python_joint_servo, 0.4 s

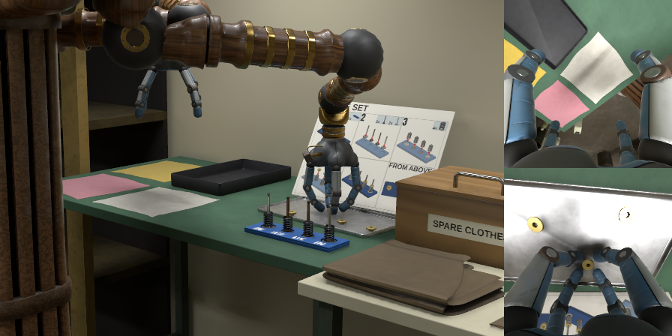R joints 41 87 -108 88 87 -72 3, 740 -249 864, 0 0 -100, 71 70 -1, 36, tips 0 -28 179, 27 0 179, 0 28 179, -28 0 179. L joints -61 91 82 120 -94 -96 31, 587 199 1094, 0 0 -100, 0 -100 0, 195, tips 0 110 179, 110 0 179, 0 -110 179, -110 0 179. Torso joints 340. Base. Camera -951 -1441 1377, 74 64 -20, 66 -75 0
right.servo_j([0.724, 1.511, -1.881, 1.535, 1.514, -1.263, 0.051])
right.gripper.move(0.036)
right.move_thumb(0.000, -0.028, 0.179)
right.move_index(0.027, 0.000, 0.179)
right.move_middle(0.000, 0.028, 0.179)
right.move_ring(-0.028, 0.000, 0.179)
left.servo_j([-1.059, 1.586, 1.434, 2.087, -1.644, -1.683, 0.533])
left.gripper.move(0.195)
left.move_thumb(0.000, 0.110, 0.179)
left.move_index(0.110, 0.000, 0.179)
left.move_middle(0.000, -0.110, 0.179)
left.move_ring(-0.110, 0.000, 0.179)
torso.move(0.340)
base.move(0.000, 0.000, 0.000)

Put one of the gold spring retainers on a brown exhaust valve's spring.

right.servo_j([0.719, 1.505, -1.882, 1.524, 1.512, -1.261, 0.046])
right.gripper.move(0.034)
right.move_thumb(0.000, -0.025, 0.179)
right.move_index(0.025, 0.000, 0.179)
right.move_middle(0.000, 0.025, 0.179)
right.move_ring(-0.025, 0.000, 0.179)
left.servo_j([-1.058, 1.586, 1.435, 2.086, -1.644, -1.683, 0.534])
